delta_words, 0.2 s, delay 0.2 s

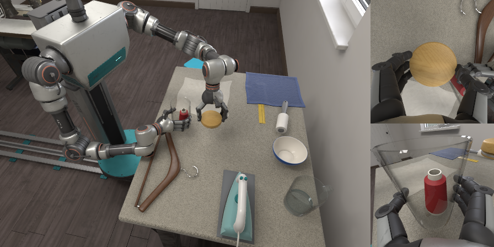R -42 865 782, 70 21 68, 70 0 -72, 93, tips 0 -59 145, 23 50 146, 0 51 146, -23 51 146. L 102 792 704, 2 97 -23, -99 0 -11, 92, tips 0 57 145, 23 -48 147, 0 -53 147, -23 -48 147. Camera 944, -2 76 64, 100 3 0

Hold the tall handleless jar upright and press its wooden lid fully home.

R right 0 tipaway 0 close 15t500528500i500484499m500482499r500483499 L left 37 up 62 away 21 cw 16 close 15t500471498i500515499m500519500r500517499
